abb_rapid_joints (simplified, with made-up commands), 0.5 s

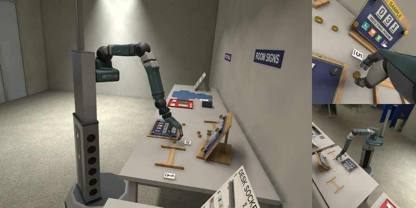R joints 67 75 85 -17 0, 313 -548 39, 0 0 -100, 40 -92 0, 36, tips 15 21 124, 24 72 125, 6 73 125. Torso joints 887. Base. Camera -488 -1464 606, 55 79 -28, 83 -56 5
MoveAbsJ [66.6,75.5,85.2,-17.5,-0.3], v10, fine, tool0;
g_MoveTo 36.2;
Set_thumb [14.9,21.0,124.3];
Set_index [23.6,71.8,125.3];
Set_middle [6.3,72.5,124.9];
Set_torso [887.3];
Set_base [0.0,0.0,0.0];

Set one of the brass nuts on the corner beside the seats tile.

MoveAbsJ [66.7,79.3,81.9,-18.4,0.3], v50, fine, tool0;
g_MoveTo 36.1;
Set_thumb [15.5,21.3,123.9];
Set_index [23.5,72.4,125.3];
Set_middle [6.3,72.7,124.9];
